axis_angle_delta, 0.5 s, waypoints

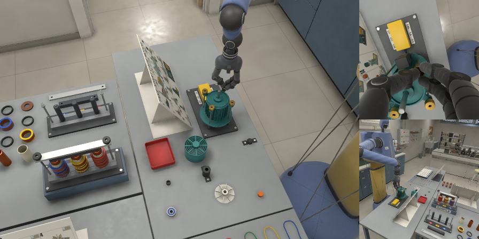R 583 -392 203, -1 1 -100, -94 34 1, 0, tips 0 -10 176, 15 10 178, -15 9 178. Base. Camera 1033 484 1357, -15 -54 -83, -96 27 0

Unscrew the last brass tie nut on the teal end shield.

position: 0.0 0.0 -0.1; rotation: 0.00 0.00 1.00 56.7; thumb: 0.0 0.9 -0.4; index: 0.0 -0.7 -0.3; middle: 0.0 -0.9 -0.4
base: 0.0 0.0 0.0
